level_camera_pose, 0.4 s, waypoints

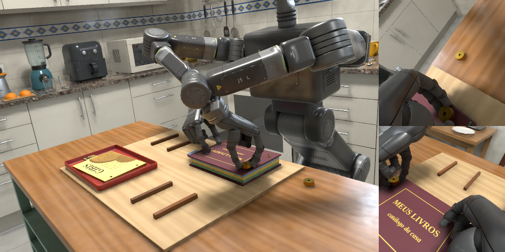R 29 340 920, 40 88 -26, -54 -1 -84, 31, tips 17 15 124, 16 78 125, 6 44 72, -10 40 64, -21 39 58. L 103 336 759, 0 100 0, -98 -1 -21, 20, tips 14 -28 125, 24 -62 125, 6 -63 125, -10 -43 56, -22 -42 50. Base. Camera 395, -3 29 96, 99 12 0
R507585480540588474446499416031t500500500i500500500m500500500r500500500l500500500 L526584440500600500402499479020t500500500i500500500m500500500r500500500l500500500 B500500500

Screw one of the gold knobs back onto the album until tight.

R507586480539588475446500416032t498500500i500501500m500500499 L526584440500600500444500417030t500505500i500493500m500494500r500501504l500501501
